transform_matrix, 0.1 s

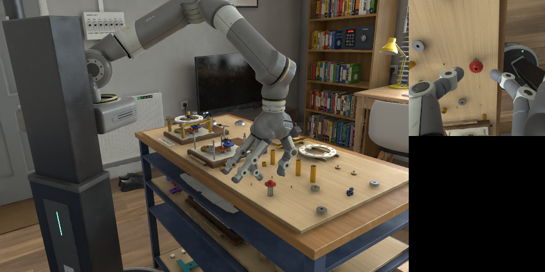R 121 -567 90, -3 3 -100, -77 63 4, 48, tips 0 -37 176, 30 125 157, 0 35 178, -30 125 157. Base. Camera -692 -810 461, 84 46 -30, 47 -88 -5
matrix: -0.634 -0.773 -0.027 0.121 -0.773 0.634 0.026 -0.567 -0.003 0.037 -0.999 0.090; gripper: 0.048; thumb: 0.000 -0.037 0.176; index: 0.030 0.125 0.157; middle: 0.000 0.035 0.178; ring: -0.030 0.125 0.157
base: 0.000 0.000 0.000

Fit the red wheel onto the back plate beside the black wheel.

matrix: -0.634 -0.773 -0.029 0.121 -0.773 0.634 0.024 -0.567 0.000 0.037 -0.999 0.090; gripper: 0.047; thumb: 0.000 -0.035 0.176; index: 0.030 0.124 0.157; middle: 0.000 0.032 0.178
